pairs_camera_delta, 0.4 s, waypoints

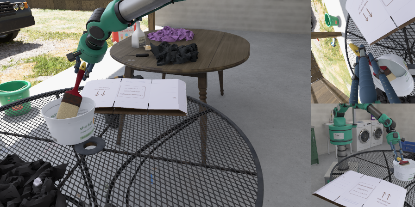R -304 -130 1070, -43 44 79, 90 30 32, 37. Camera 577, 0 -89 -45

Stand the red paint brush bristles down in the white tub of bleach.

position x=-5 y=+48 z=-5 rotation rx=+6.0 ry=+0.5 rz=-1.4 grip=-10
